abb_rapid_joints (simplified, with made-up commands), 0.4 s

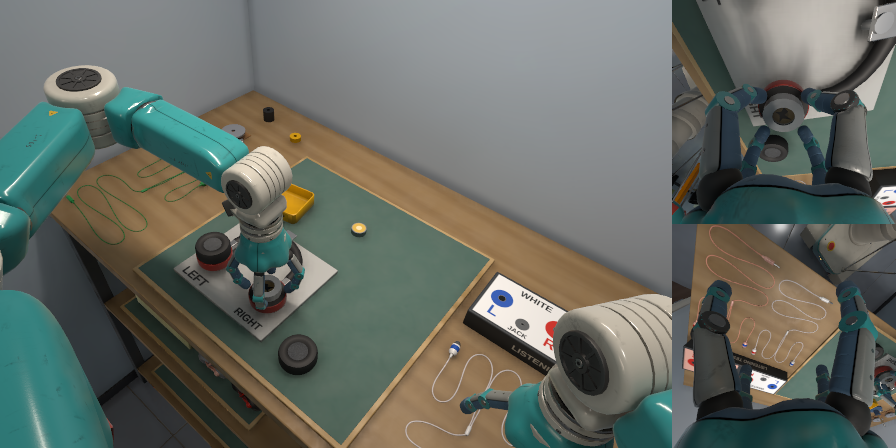R joints 96 52 -67 100 102 -97 -20, 457 -155 977, 0 0 -100, 0 100 0, 126, tips 0 -73 123, 72 0 123, 0 72 123, -72 0 123. L joints 75 71 -66 123 -89 87 118, 394 260 862, 0 0 -100, 64 77 0, 54, tips 0 33 123, 33 0 123, 0 -34 123, -33 0 123. Torso joints 347. Base. Camera 196 -171 1458, 43 57 -70, 82 -57 5
T_ROB_R: MoveAbsJ [95.7,51.7,-67.1,99.7,102.5,-97.4,-20.5], v10, fine, tool0;
T_ROB_R: g_MoveTo 126.1;
T_ROB_R: Set_thumb [0.0,-72.6,123.2];
T_ROB_R: Set_index [72.4,0.0,123.3];
T_ROB_R: Set_middle [0.0,72.4,123.3];
T_ROB_R: Set_ring [-72.4,0.0,123.3];
T_ROB_L: MoveAbsJ [74.6,70.7,-66.4,122.8,-88.7,86.8,118.3], v10, fine, tool0;
T_ROB_L: g_MoveTo 53.6;
T_ROB_L: Set_thumb [0.0,33.5,122.9];
T_ROB_L: Set_index [33.2,0.0,123.1];
T_ROB_L: Set_middle [0.0,-33.6,123.2];
T_ROB_L: Set_ring [-33.3,0.0,122.9];
Set_torso [347.2];
Set_base [0.0,0.0,0.0];

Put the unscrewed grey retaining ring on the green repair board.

T_ROB_R: MoveAbsJ [95.9,51.7,-67.0,99.6,102.7,-97.6,-20.5], v10, fine, tool0;
T_ROB_L: MoveAbsJ [74.7,70.8,-66.1,123.0,-88.4,87.1,85.0], v10, fine, tool0;
T_ROB_L: g_MoveTo 53.3;
T_ROB_L: Set_thumb [0.0,33.6,122.9];
T_ROB_L: Set_index [33.3,0.0,123.1];
T_ROB_L: Set_middle [0.0,-33.7,123.1];
T_ROB_L: Set_ring [-33.1,0.0,122.9];
Set_torso [345.5];
